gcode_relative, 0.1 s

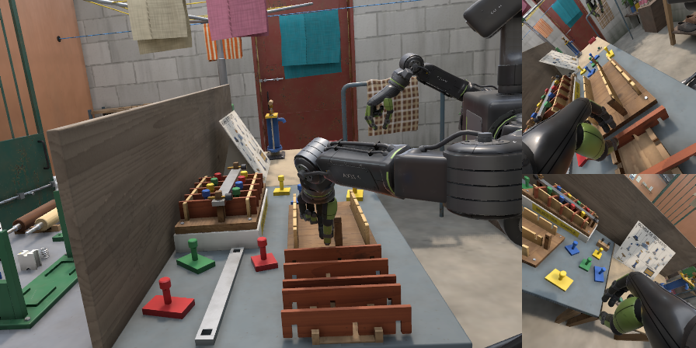R 301 -451 214, 0 0 -100, 100 0 0, 15, tips 15 32 124, 24 62 126, 6 62 126, -10 40 66, -22 39 60. L 418 201 82, 1 -5 -100, -19 98 -5, 15, tips 15 -32 124, 23 -62 126, 6 -62 125, -10 -40 66, -21 -39 60. Base. Camera 304 1047 436, 27 -93 -24, -96 -26 -9

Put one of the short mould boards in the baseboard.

T1 G91 G1 X0.0 Y0.0 Z0.0 A0.0 B0.0 C0.0 S15.2
T2 G91 G1 X0.4 Y0.0 Z-5.3 A0.0 B0.0 C0.0 S14.5
